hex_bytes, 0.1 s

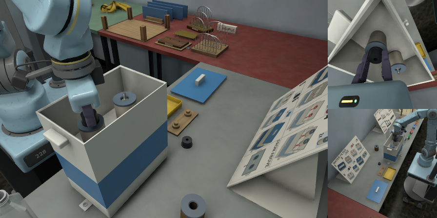R -157 283 353, 0 100 0, -41 0 91, 28. Camera 516, -1 63 78, 100 2 0

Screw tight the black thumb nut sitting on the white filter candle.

7DB7F98007FF801A54B0C
